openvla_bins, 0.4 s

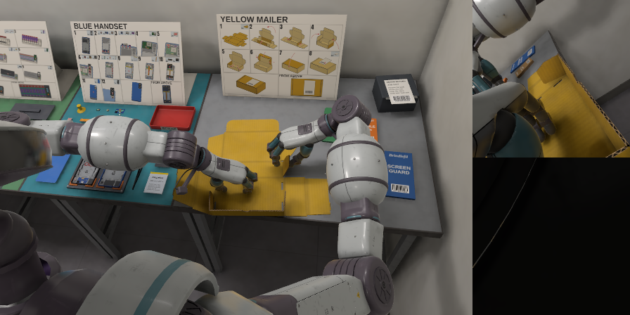R 149 11 1144, -20 58 79, -98 -16 -13, 24, tips 21 36 154, 30 80 155, 6 80 155. L -6 93 1142, 12 45 89, -99 6 10, 46, tips 22 -25 153, 30 -92 154, 5 -91 154. Base. Camera 986, -10 -60 -79

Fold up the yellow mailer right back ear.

92 131 136 128 133 124 51 128 128 128 128 128 128 128 128 128 128 128 128 128 128 128 112 127 129 129 128 128 128 128 128 128 128 128 128
